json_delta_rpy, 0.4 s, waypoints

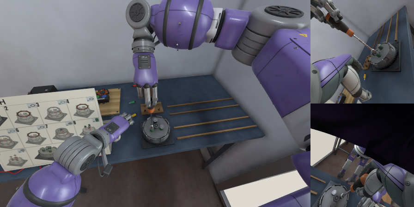R 402 -75 269, 0 0 -100, -98 20 0, 30, tips 15 24 124, 24 69 125, 6 70 125, -10 41 66. L 408 48 95, 41 -3 -91, -59 75 -29, 70, tips 15 -4 125, 21 -89 125, 4 -89 125, -12 -90 122. Base. Camera 132 -20 540, 65 -17 -74, -25 -97 0

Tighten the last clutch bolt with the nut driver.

{"right": {"position": {"x": 0.2, "y": 0.3, "z": 0.2}, "rotation": {"roll": 0.0, "pitch": 0.0, "yaw": -19.2}, "grip": 0.10, "thumb": {"thumb_x": 2.4, "thumb_y": 30.3, "thumb_z": -10.9}, "index": {"index_x": -2.6, "index_y": -16.0, "index_z": -4.4}, "middle": {"middle_x": -1.0, "middle_y": -15.0, "middle_z": -6.0}, "ring": {"ring_x": 0.0, "ring_y": 0.1, "ring_z": -4.8}}, "left": {"position": {"x": -0.3, "y": 0.1, "z": -0.2}, "thumb": {"thumb_x": 0.2, "thumb_y": -0.5, "thumb_z": 0.2}, "index": {"index_x": 0.0, "index_y": -0.5, "index_z": -0.2}, "middle": {"middle_x": 0.0, "middle_y": -0.9, "middle_z": 0.0}, "ring": {"ring_x": -0.1, "ring_y": -0.3, "ring_z": 0.0}}, "base": {"forward": 1.0, "left": 0.2, "turn_left": 0.0}}
